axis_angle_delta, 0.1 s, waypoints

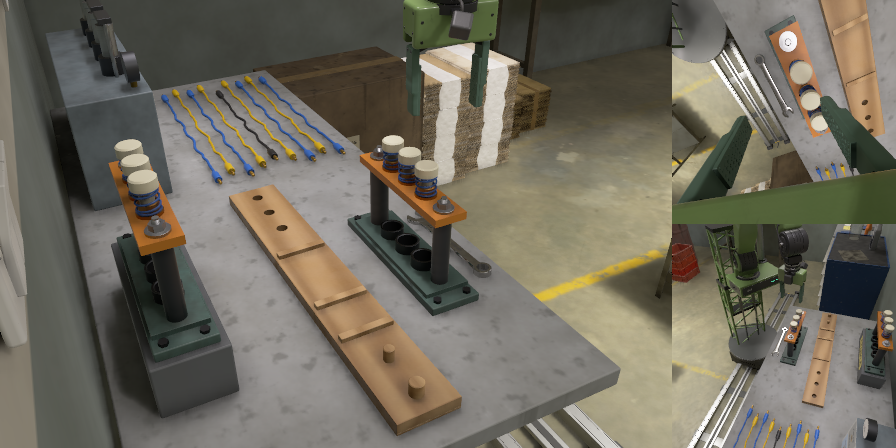R 633 -89 270, 0 0 -100, 91 41 0, 80. Base. Camera 636 749 600, 16 -83 -53, -99 -16 -4

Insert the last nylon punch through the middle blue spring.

position: -1.2 0.2 0.5; rotation: 0.20 0.98 -0.08 0.2
base: 0.0 0.0 0.0
